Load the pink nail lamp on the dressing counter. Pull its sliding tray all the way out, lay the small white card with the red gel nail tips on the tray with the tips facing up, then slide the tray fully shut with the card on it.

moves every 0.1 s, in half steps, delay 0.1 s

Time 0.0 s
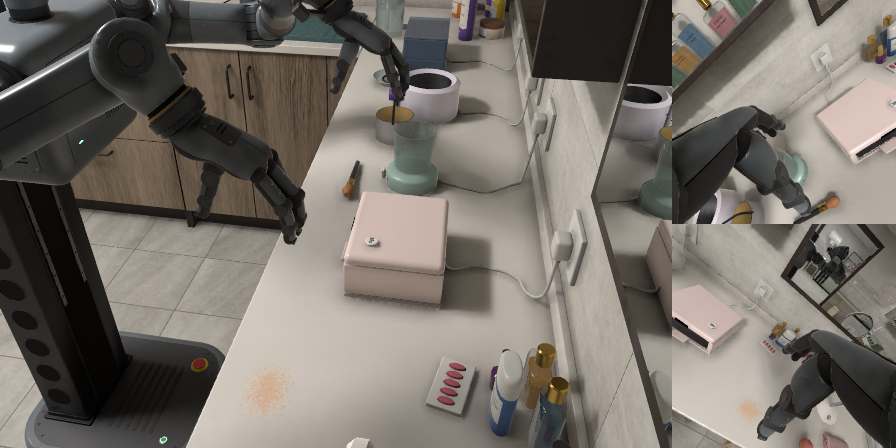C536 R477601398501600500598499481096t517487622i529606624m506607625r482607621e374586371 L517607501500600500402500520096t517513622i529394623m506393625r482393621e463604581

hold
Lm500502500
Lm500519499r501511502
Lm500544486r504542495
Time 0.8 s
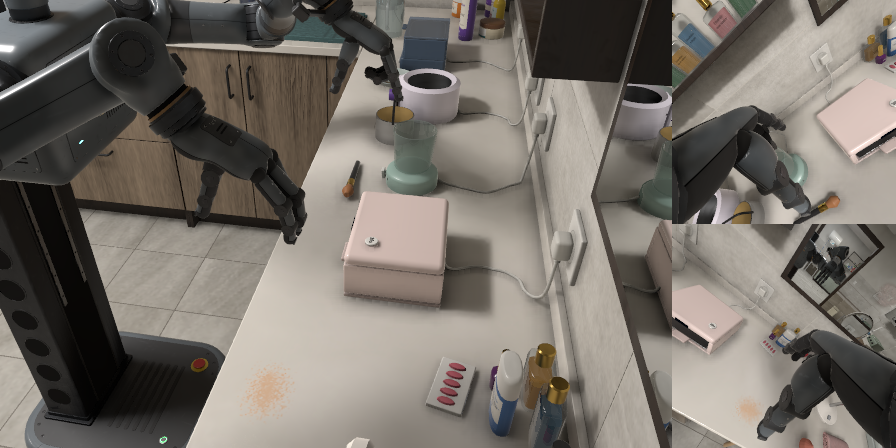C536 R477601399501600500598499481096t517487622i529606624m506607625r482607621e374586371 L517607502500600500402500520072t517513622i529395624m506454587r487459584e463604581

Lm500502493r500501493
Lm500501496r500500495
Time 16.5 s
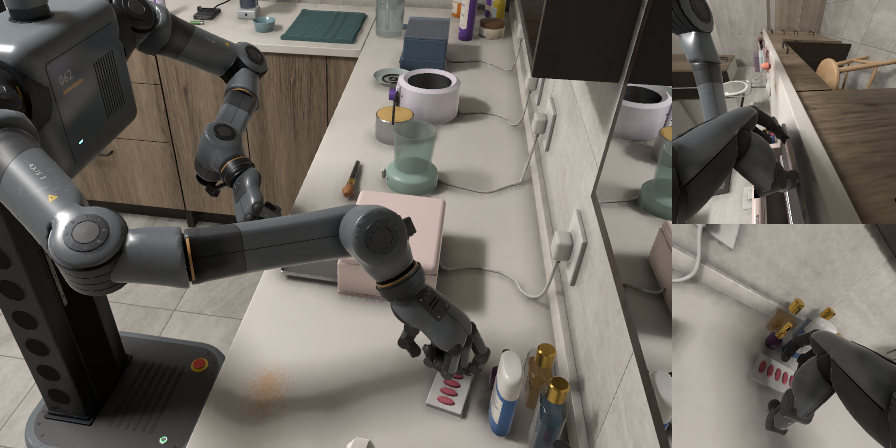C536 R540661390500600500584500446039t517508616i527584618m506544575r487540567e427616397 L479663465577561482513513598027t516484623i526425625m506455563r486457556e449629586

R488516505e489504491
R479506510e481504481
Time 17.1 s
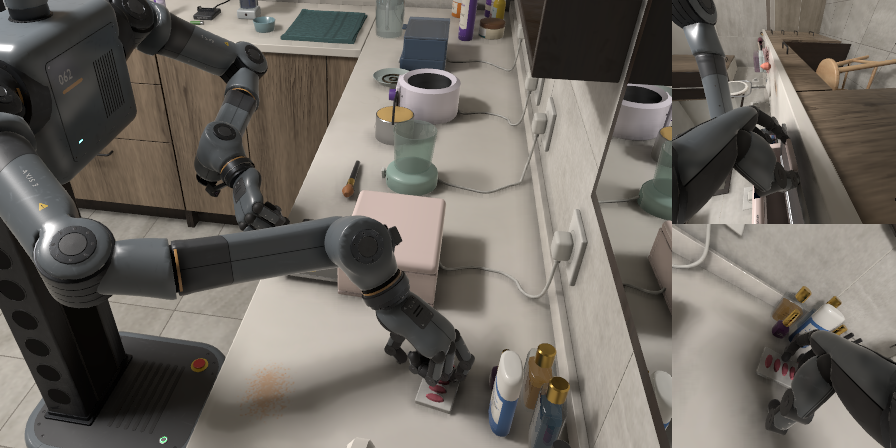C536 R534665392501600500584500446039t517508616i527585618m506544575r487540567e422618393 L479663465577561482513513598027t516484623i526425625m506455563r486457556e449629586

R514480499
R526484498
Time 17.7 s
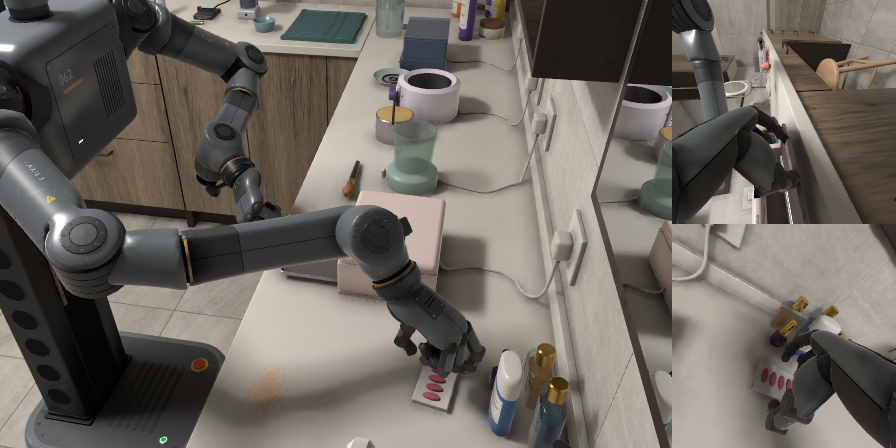C536 R539661392500600500584500446039t517508616i527584618m506544575r487540567e427616397 L479663465577561482513513598027t516484623i526425625m506455563r486457556e449629586

Lt506468492i497531490
hold
hold
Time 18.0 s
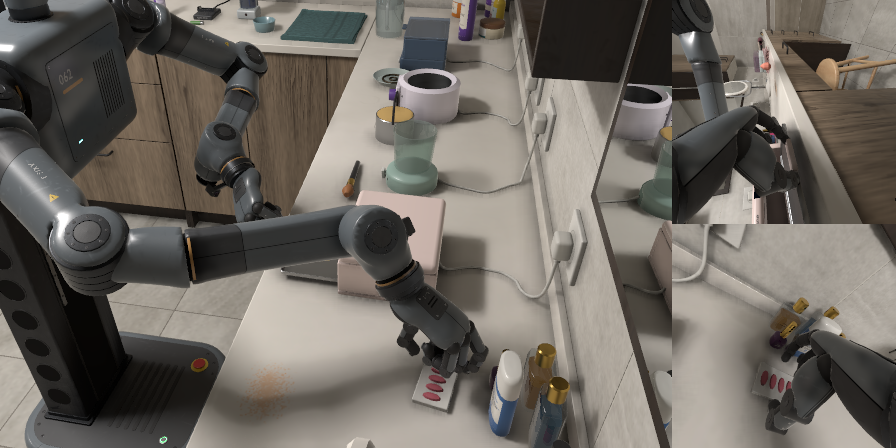C536 R540661392500600500584500446039t517508616i527584618m506544575r487540567e427616397 L479663465577561482513513598027t516484623i526425625m506455563r486457556e449629586

R502506498500496500500
R504512498500494500500
R504518498500494500500
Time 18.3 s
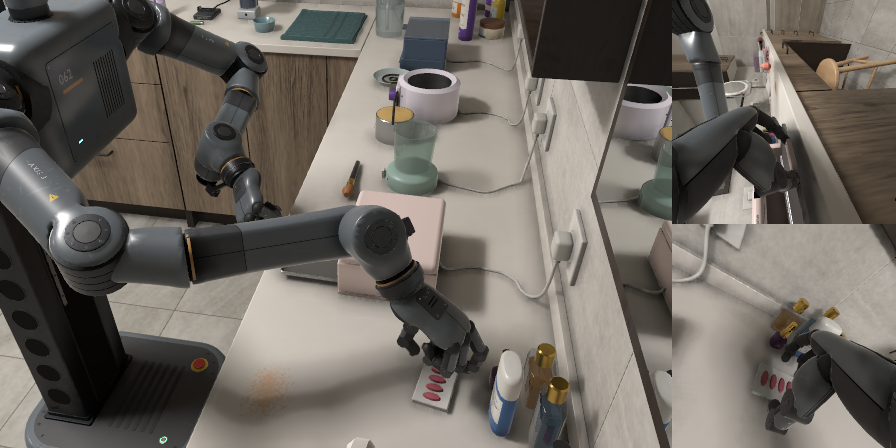C536 R540662391500600500585500447039t517508616i527584618m506544575r487540567e428616398 L479663465577561482513513598027t516484623i526425625m506455563r486457556e449629586

R502522500500496500500
R500524500
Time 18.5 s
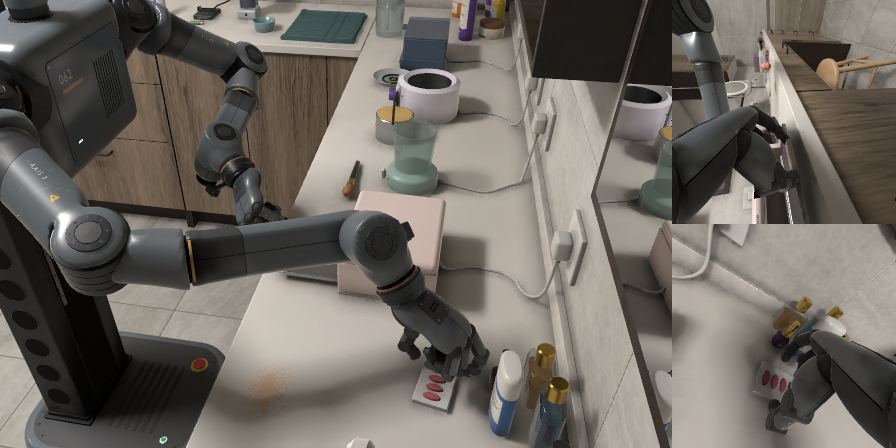C536 R540664391500600500586500449039t517508616i527584618m506544575r487540567e428617398 L479663465577561482513513598027t516484623i526425625m506455563r486457556e449629586

R500522498
hold
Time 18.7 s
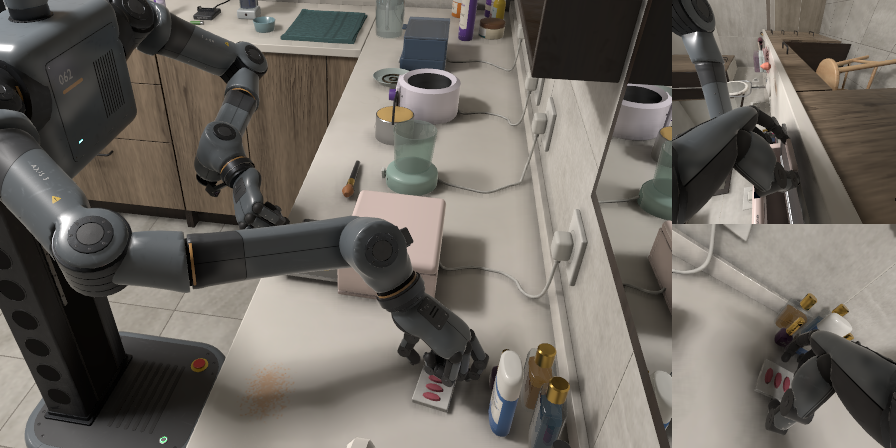C536 R540666391500600500586500449039t517508616i527584618m506544575r487540567e428617398 L479663465577561482513513598027t516484623i526425625m506455563r486457556e449629586

R500504500
hold
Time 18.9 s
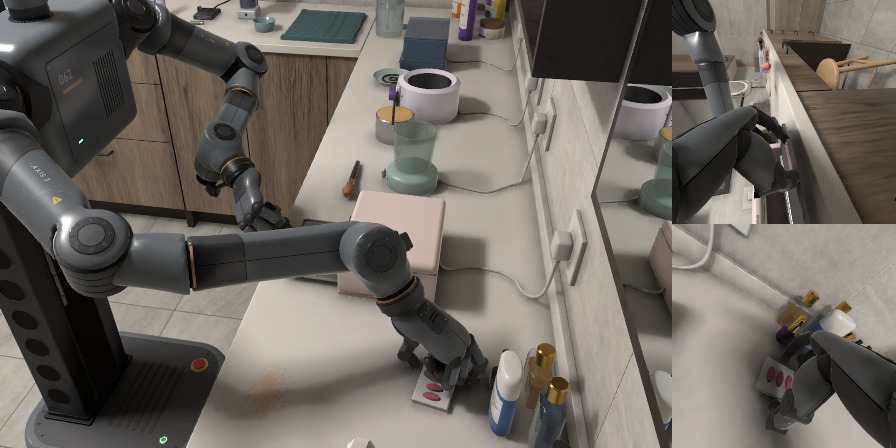C536 R540667391500600500586500449039t517508616i527584617m506544575r487540567e428618399 L479663465577561482513513598027t516484623i526425625m506455563r486457556e449629586

hold
R500512500t500506493i500495493
R500518500t500511492i499489492
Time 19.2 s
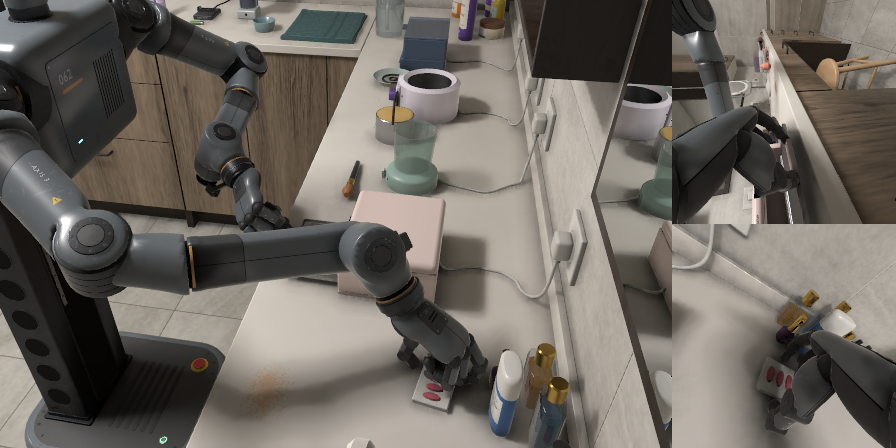C536 R540667391501600500586500449039t517508616i527584617m506544575r487540567e427618399 L479663465577561482513513598027t516484623i526425625m506455563r486457556e449629586

R500518500t500512493i499488493
Rt500504499i500501500
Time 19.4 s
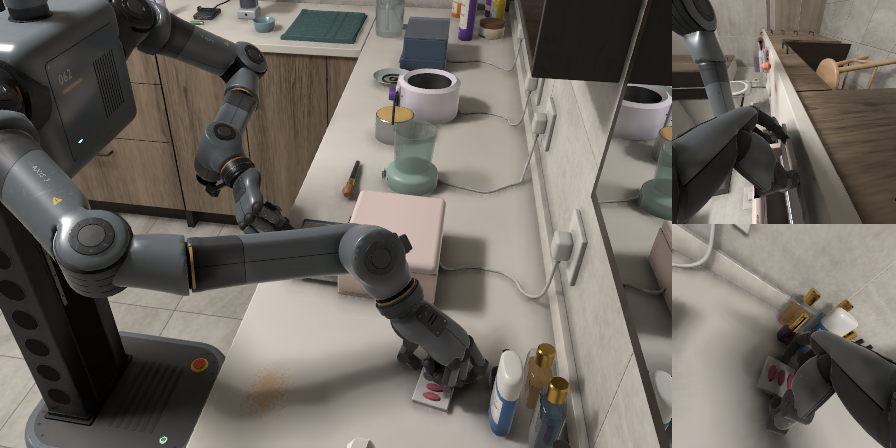C536 R540669391500600500586500449029t517515609i527577611m506544575r487540567e428618399 L479663465577561482513513598027t516484623i526425625m506455563r486457556e449629586

Rt500500502i500500501m500500498r500500499 Lt507469492i497530490
Rt501502502i500497501m500500497r500500497
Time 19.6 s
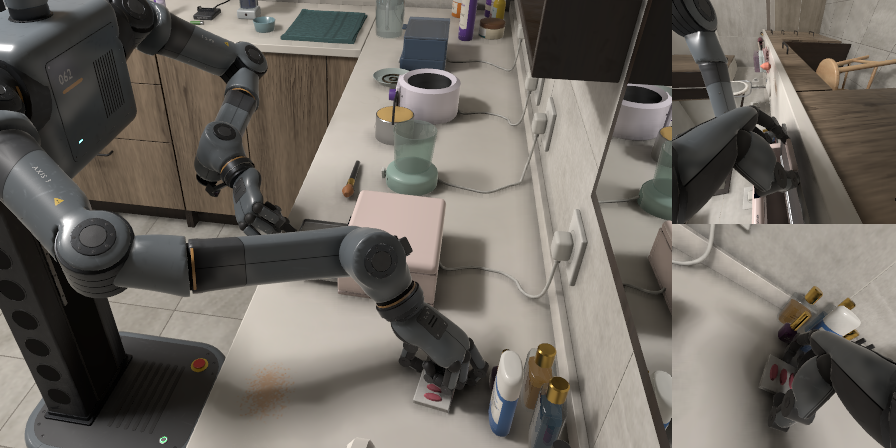C536 R540669391501600500586500449029t517516609i527577610m506544575r487540567e427618399 L479663465577561482513513598027t516484623i526425625m506455563r486457556e449629586

R500506500t501504501i500495500
Rt501504499i500494498m500500497r500500497
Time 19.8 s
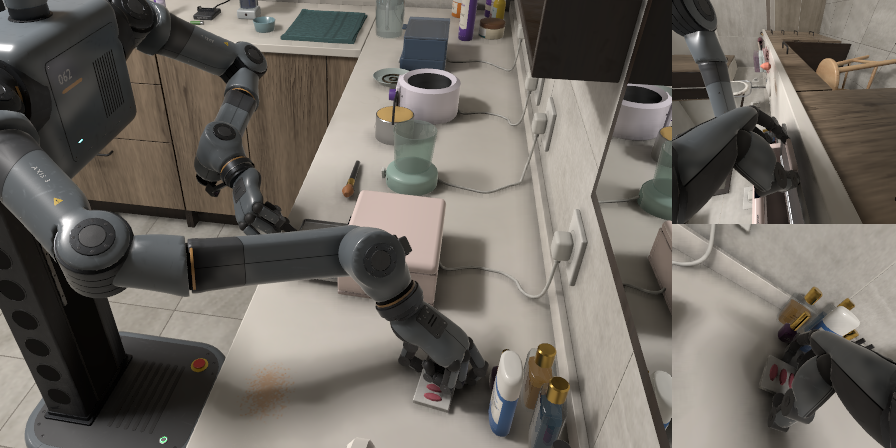C536 R540669391501600500586500449029t517516610i527578611m506544573r487540565e428618399 L479663465577561482513513598027t516484623i526425625m506455563r486457556e449629586

R500504500m500500497r500500497
R500492500m500500497r500500497
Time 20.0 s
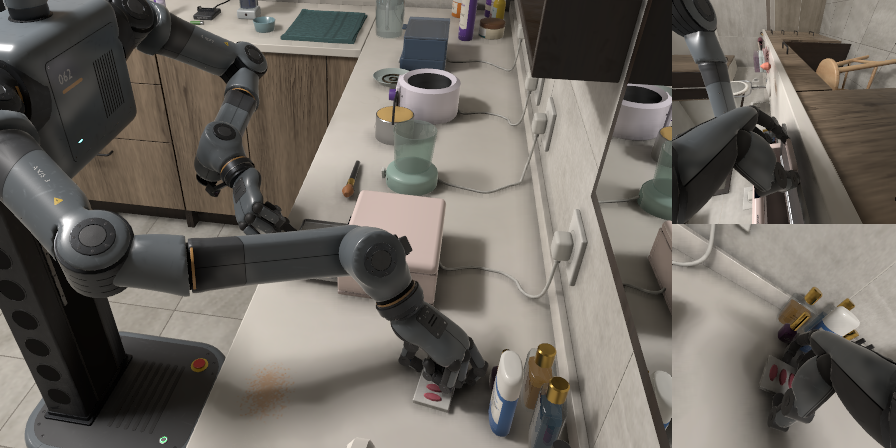C536 R540669391501600500586500449028t517516610i527577611m506544572r487540564e428618399 L479663465577561482513513598027t516484623i526425625m506455563r486457556e449629586

R498474500
R496448502500498500500t501505499m500500497r500500497
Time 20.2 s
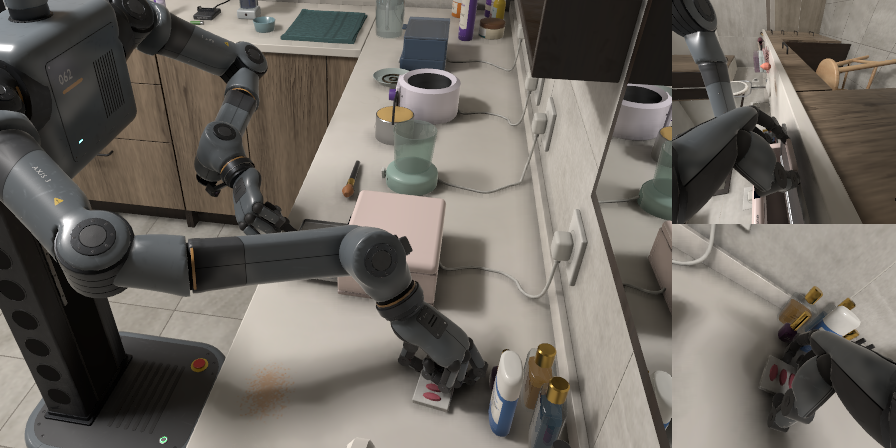C536 R540668391500600500586500449028t517515609i527576610m506544570r487540561e427618398 L479663465577561482513513598027t516484623i526425625m506455563r486457556e449629586

R495430508500494500500
R487422519500484500500e488472471
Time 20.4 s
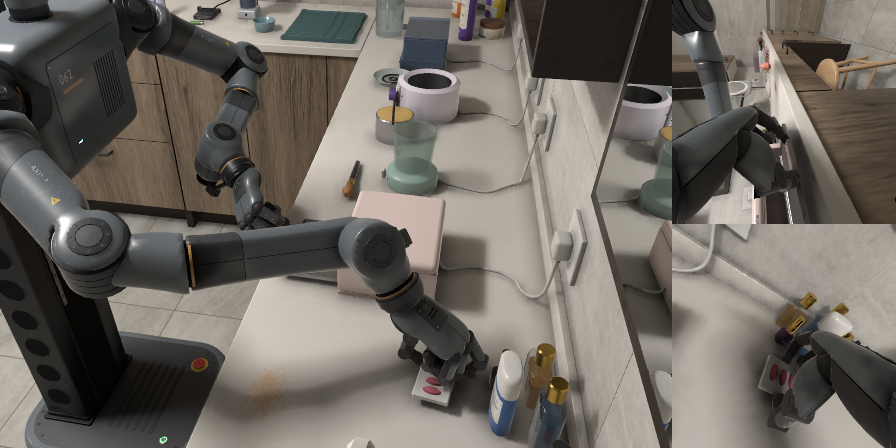C536 R540663392500600500587500450028t517515609i527576610m506544569r487540561e427617398 L479663465577561482513513598027t516484623i526425625m506455563r486457556e449629586

R480424530500474500500m500500497r500501498e479472465
R475432538498468500500
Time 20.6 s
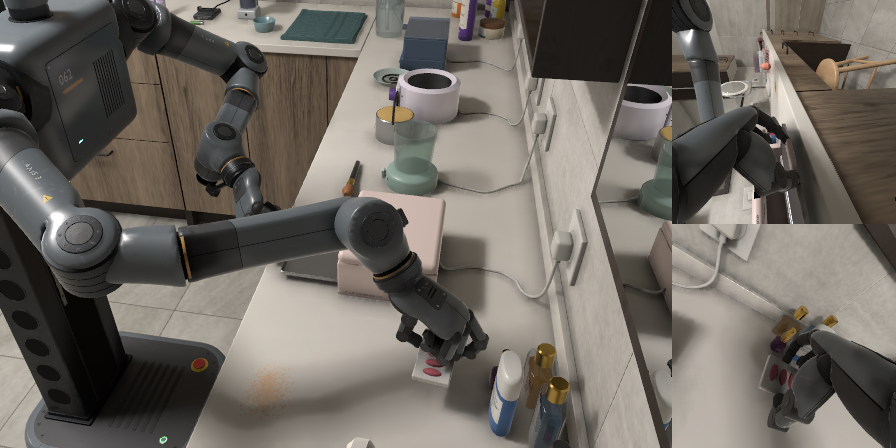C536 R538653394500600500590500457028t517515609i527576610m506544567r487540559e424613393 L479663465577561482513513598027t516484623i526425625m506455563r486457556e449629586

R473440544498464500500
R471452546500462500500m500501498r500501499
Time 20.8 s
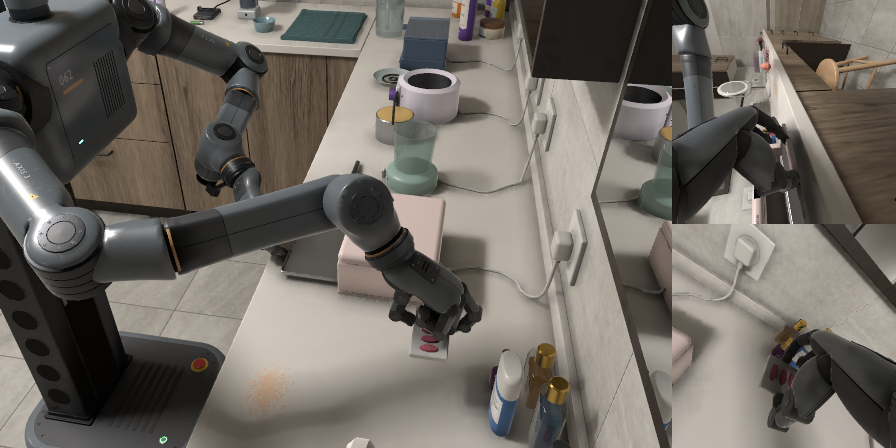C536 R536647397501600499594499465028t517515609i527576610m506544565r487541558e423612391 L479663465577561482513513598027t516484623i526425625m506455563r486457556e449629586

R470458548500462500500
R468466551500462500500
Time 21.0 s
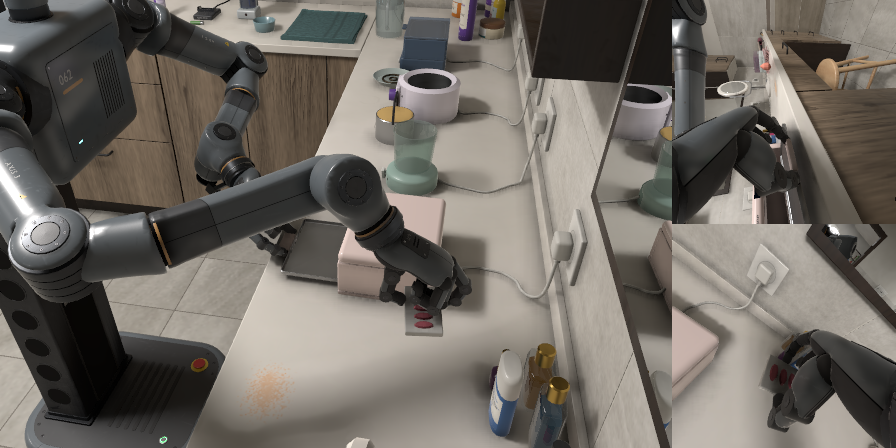C536 R532641403502600499598498482029t517515609i527576610m506545564r487542557e419610387 L479663465577561482513513598027t516484623i526425625m506455563r486457556e449629586

R468472553500460500500
R466480553500462500500
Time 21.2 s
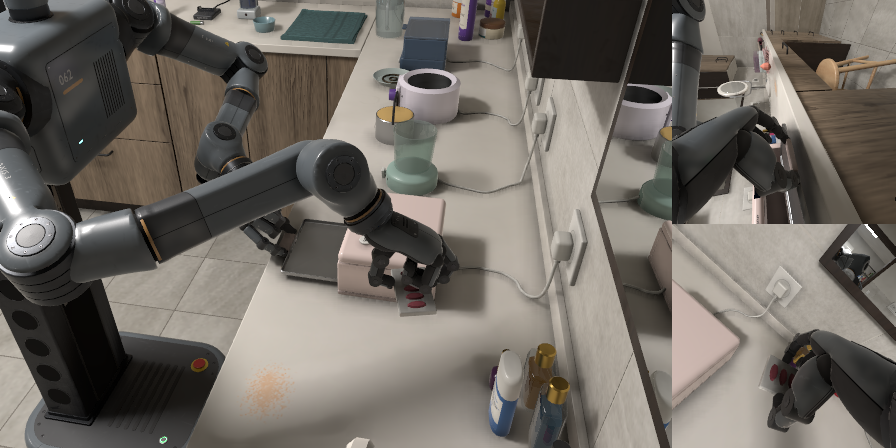C536 R528637409502600498600498496029t517515609i527576610m506545563r487542557e417609385 L479663465577561482513513598027t516484623i526425625m506455563r486457556e449629586

R464486555500462500500
R462494557498462500500
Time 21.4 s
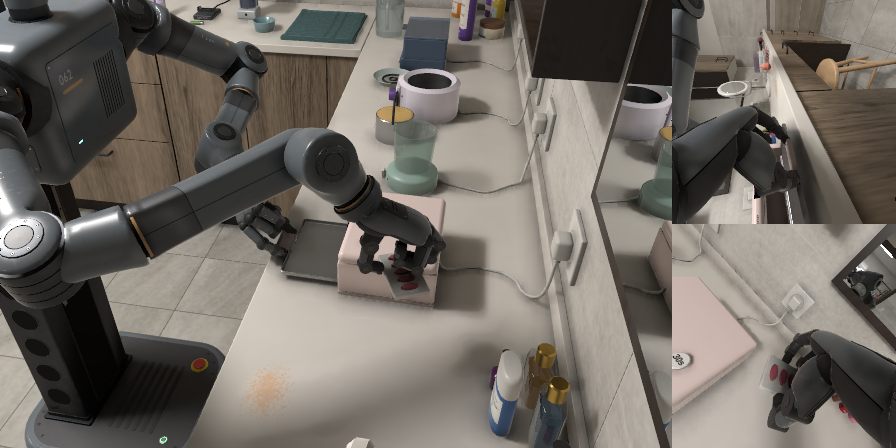C536 R524635415503600498599497510029t517515609i527576610m506545563r487542557e415609384 L479663465577561482513513598027t516484623i526425625m506455563r486457556e449629586

R463500561498460500500
R462504559500462502500
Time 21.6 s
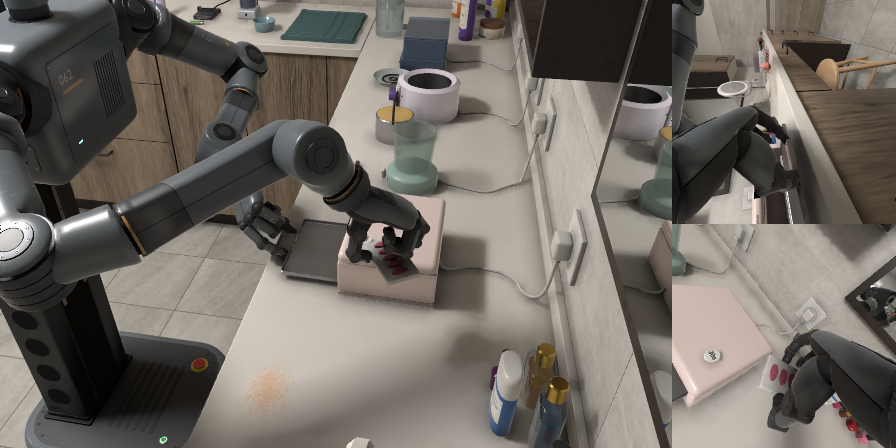C536 R520635421504600497597497525029t517515609i527576610m506545563r487542557e413609383 L479663465577561482513513598027t516484623i526425625m506455563r486457556e449629586

R462506559500462500500e489498493
R461506561500462500500
